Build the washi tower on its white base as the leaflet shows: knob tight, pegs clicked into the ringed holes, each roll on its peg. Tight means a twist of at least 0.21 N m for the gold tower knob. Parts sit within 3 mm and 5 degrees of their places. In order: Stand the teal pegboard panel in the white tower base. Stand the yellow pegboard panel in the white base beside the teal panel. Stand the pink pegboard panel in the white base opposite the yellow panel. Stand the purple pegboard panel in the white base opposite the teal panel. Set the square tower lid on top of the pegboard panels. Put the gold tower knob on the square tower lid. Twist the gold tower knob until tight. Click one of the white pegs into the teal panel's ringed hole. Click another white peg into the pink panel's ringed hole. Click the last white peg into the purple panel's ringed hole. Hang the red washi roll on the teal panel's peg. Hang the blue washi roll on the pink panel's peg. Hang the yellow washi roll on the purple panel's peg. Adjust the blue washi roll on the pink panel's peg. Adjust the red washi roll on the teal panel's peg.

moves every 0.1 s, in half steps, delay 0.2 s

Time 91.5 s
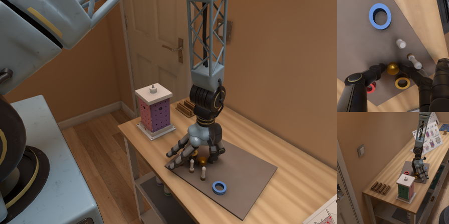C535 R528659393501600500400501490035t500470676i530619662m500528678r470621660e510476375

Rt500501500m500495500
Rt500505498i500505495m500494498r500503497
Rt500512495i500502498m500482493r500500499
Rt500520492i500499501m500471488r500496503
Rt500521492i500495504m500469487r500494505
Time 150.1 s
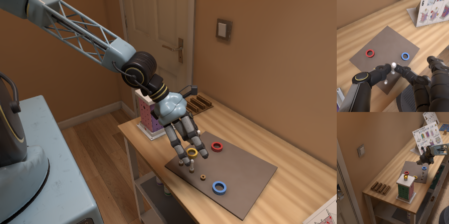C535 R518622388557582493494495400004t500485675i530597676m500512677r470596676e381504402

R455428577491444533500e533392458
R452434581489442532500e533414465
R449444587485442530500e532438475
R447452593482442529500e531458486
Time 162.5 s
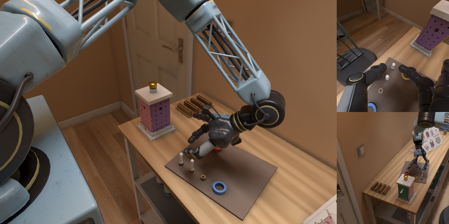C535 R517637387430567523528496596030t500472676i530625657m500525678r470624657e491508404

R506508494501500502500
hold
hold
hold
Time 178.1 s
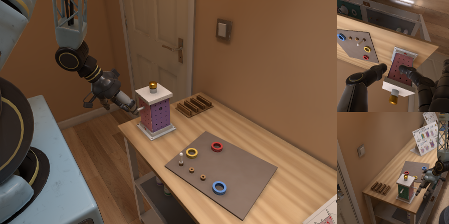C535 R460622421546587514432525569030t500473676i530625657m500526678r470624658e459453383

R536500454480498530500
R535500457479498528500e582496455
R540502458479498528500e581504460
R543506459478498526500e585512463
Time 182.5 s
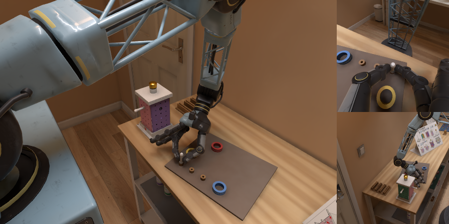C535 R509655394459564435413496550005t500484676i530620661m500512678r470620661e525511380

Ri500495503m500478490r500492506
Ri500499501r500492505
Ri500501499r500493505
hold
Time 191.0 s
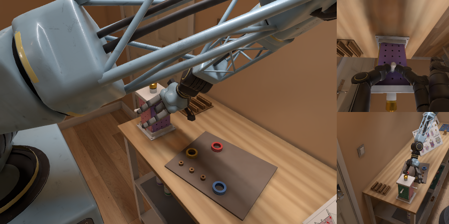C535 R491631436458576549421496439008t500483675i530605672m500514678r470594677e554501321

Rt500495500i500509494m500505500r500517490
Ri500512490r500516489
Ri500510492r500514489
Ri500509492r500511492
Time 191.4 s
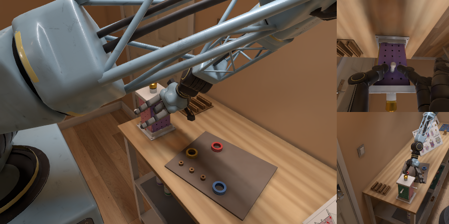C535 R491631436458576549421496439022t500476675i530614666m500522678r470609669e554501321

Ri500509492r500507495
Ri500505496r500503497
Ri500505496r500501499
Ri500502498
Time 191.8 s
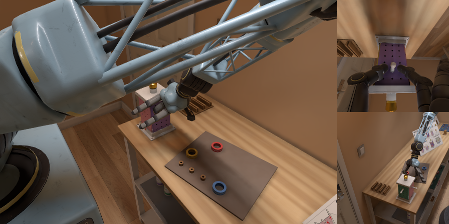C535 R491631436458576549421496439023t500476675i530621660m500522678r470624658e554501321

hold
Ri500501499r500504496
hold
hold
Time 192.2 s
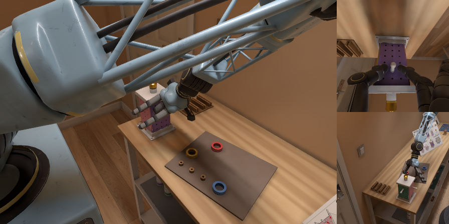C535 R491631436458576549421496439023t500476675i530623659m500522678r470622660e554501321

R504492495t500496500m500504500r500504496
R507484489t500492500m500508500
R516474479t500489500m500511500
R525468472497500499500t500488500m500512500
R543468459490510494500t500488500m500512500e485444462
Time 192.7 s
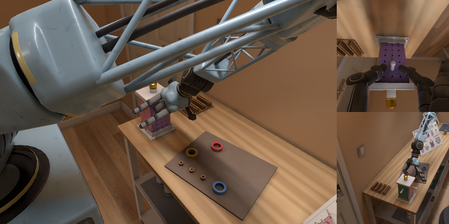C535 R492629434458576549421496439031t500472676i530623658m500526678r470622660e554500319

R554470450482520489500t500489500m500510500e464406482
R557480458478526485500t500493500e446390518
R551492473472528484500e435394551
R550498483468532484500e427404574
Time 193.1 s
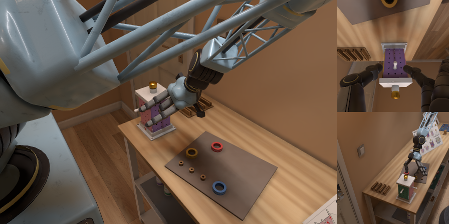C535 R502623425467582546415495448057t500459676i530623658m500539678r470622660e550489312

R556502486463536484500e424416588
R564506484457542486500e424434597
R571512487452546489500e439464595
R573516490450548490500e461498588
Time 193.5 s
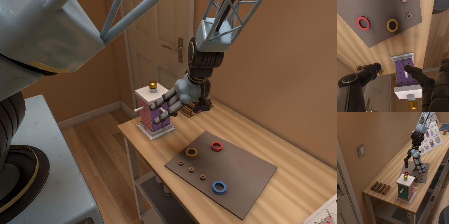C535 R514623420486594531404495471061t500457676i530623658m500541678r470622660e537470324

R571524491449546495500e485528582
R568534490449546500500e501554582
R565542492449546504500e505572589
R559550494451546507500
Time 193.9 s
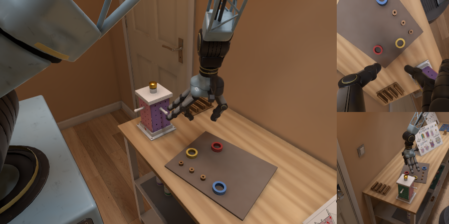C535 R530627417495600499400495506061t500457676i530623658m500541678r470622660e530468340

R549554497455542510500
R540558498460536511500
R529554497469530511500
R521548497475524510500
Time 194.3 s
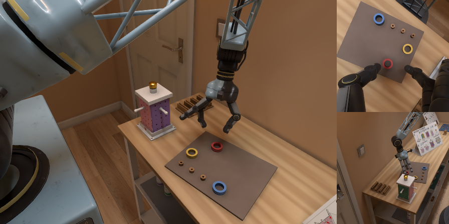C535 R541638415483594469408496539061t500457676i530623658m500541678r470622660e533486356

R514536496483516507500
R510528497490510506500
R505516497495506503500
R502506499
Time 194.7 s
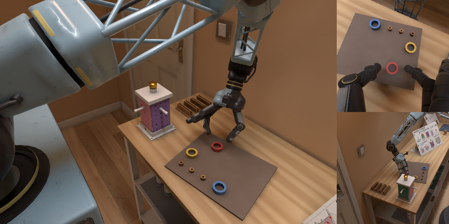C535 R545646414471586459415497553061t500457676i530623658m500541678r470622660e537505364

hold
hold
hold
R497518502t500502500m500497500r500503497
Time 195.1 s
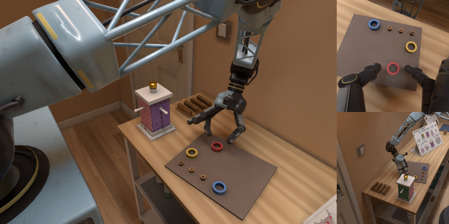C535 R546648414470585458416497555061t500457676i530623658m500541678r470622660e537508365

R496534505502500499500i500501499
R495536503t500505500i500499500m500492499r500501499
R497528502t500502500i500501498m500498500r500504497
R498526501t500503500i500502498m500496500r500503497
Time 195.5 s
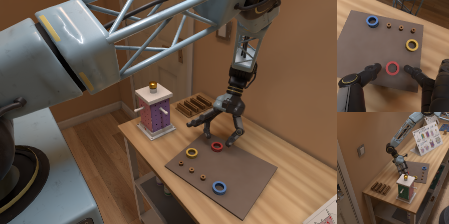C535 R545653415470586458416497555058t500458676i530623659m500539678r470621660e537511366

R500526500t500501500i500503497m500502500r500504496
R500520500i500503497m500501500
R500512500i500503497
R500506500i500503497
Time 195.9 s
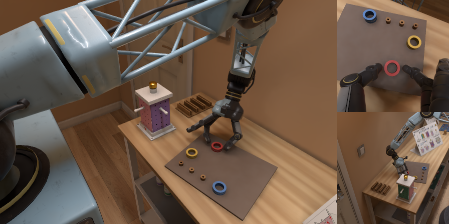C535 R545658415470586458416497555052t500460676i530619662m500536678r470624658e537515367

Ri500507494
Rt500501500m500499500
Rt500505500m500495500
Rt500508500m500492500
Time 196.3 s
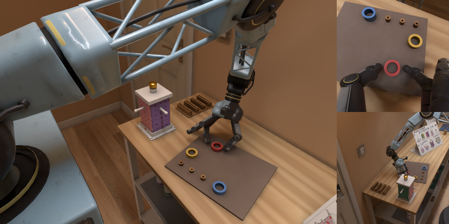C535 R545659415470586458416497555053t500461676i530619662m500537678r470625657e537517367

Rt500511500m500489500
Rt500508500m500494500
Rt500503499i500499501m500496499r500499501
Rt500506498i500496504m500491497r500494505
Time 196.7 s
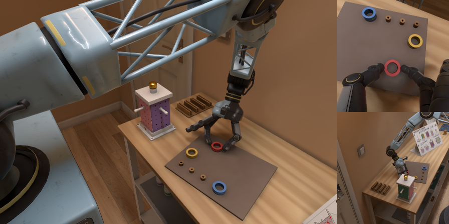C535 R545659415470586458416498555041t500466676i530625657m500530678r470625657e537517367

Rt500509497i500491507m500486495r500493506
Rt500508498i500491508m500489497r500492506
Rt500509498i500492506m500488497r500492506
Ri500492506r500492506
Rt500510498i500492505m500487497r500492505
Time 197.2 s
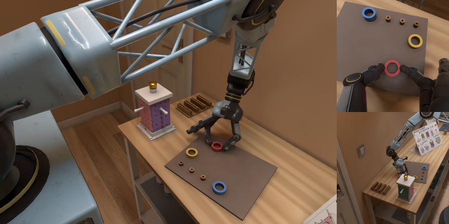C535 R545659415470586458416498555038t500467676i530617663m500528677r470618662e537517367

Ri500492505r500492505
Ri500492505r500492505
R500490500i500492505r500492505
R500476500t500507498i500492504m500491498r500492505
